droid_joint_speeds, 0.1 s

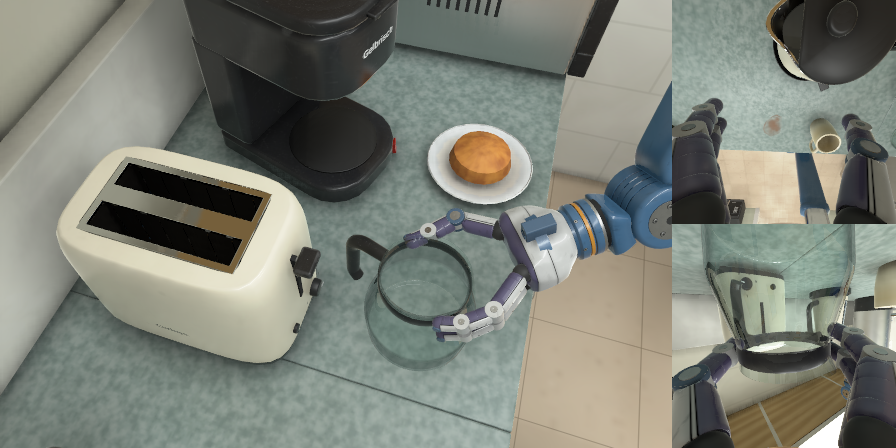R joints 119 63 129 -71 53 -122, 483 -241 137, 82 49 -28, -51 86 0, 91, tips 0 -54 146, 12 55 148, -12 53 147. L joints 130 0 67 0 -62 90, 660 225 254, 0 0 -100, 0 -100 0, 126, tips 0 75 145, 12 -74 147, -12 -74 147. Torso joints 835. Camera 482 49 667, 20 -52 -83, -95 -32 -3

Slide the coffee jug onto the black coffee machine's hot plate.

[-0.12, -0.54, 0.17, 0.99, 0.83, -0.12, 0.40, 0.000, 0.000, 0.000, 0.000, 0.000, 0.000, 0.000, 0.000, 0.000, 0.02, 0.00, 0.02, 0.00, 0.01, 0.00, 0.00, 0.000, 0.000, 0.000, 0.000, 0.000, 0.000, 0.000, 0.000, 0.000, 0.000]
